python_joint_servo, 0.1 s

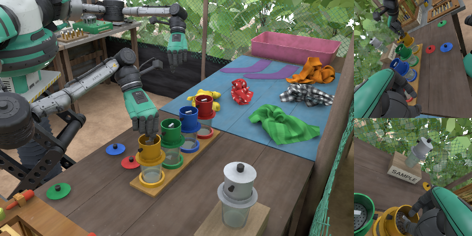R joints 56 47 -62 115 30 -111 102, 472 -223 178, -1 -1 -100, 61 -79 0, 3, tips 18 34 124, 16 59 125, 7 45 63, -10 43 56, -22 42 51. L joints 73 52 -67 85 110 -77 -63, 507 196 221, 0 0 -100, 0 100 0, 5, tips 15 -32 124, 15 -61 125, 6 -44 74, -10 -40 66, -21 -39 60. Torso joints 296. Base. Camera 610 -924 649, -7 86 -51, 100 7 -1
right.servo_j([0.981, 0.817, -1.079, 2.010, 0.530, -1.943, 1.786])
right.gripper.move(0.003)
right.move_thumb(0.018, 0.034, 0.124)
right.move_index(0.016, 0.059, 0.125)
right.move_middle(0.007, 0.045, 0.063)
right.move_ring(-0.010, 0.043, 0.056)
right.move_little(-0.022, 0.042, 0.051)
left.servo_j([1.278, 0.913, -1.170, 1.476, 1.912, -1.341, -1.105])
left.gripper.move(0.005)
left.move_thumb(0.015, -0.032, 0.124)
left.move_index(0.015, -0.061, 0.125)
left.move_middle(0.006, -0.044, 0.074)
left.move_ring(-0.010, -0.040, 0.066)
left.move_little(-0.021, -0.039, 0.060)
torso.move(0.296)
base.move(0.000, 0.000, 0.000)

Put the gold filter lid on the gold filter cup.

right.servo_j([0.995, 0.815, -1.064, 2.016, 0.545, -1.965, 1.775])
right.gripper.move(0.005)
right.move_thumb(0.017, 0.033, 0.124)
right.move_index(0.015, 0.061, 0.125)
right.move_middle(0.007, 0.045, 0.067)
right.move_ring(-0.010, 0.043, 0.060)
right.move_little(-0.021, 0.040, 0.056)
left.servo_j([1.278, 0.912, -1.171, 1.475, 1.911, -1.341, -1.106])
left.move_thumb(0.015, -0.033, 0.124)
left.move_index(0.015, -0.062, 0.125)
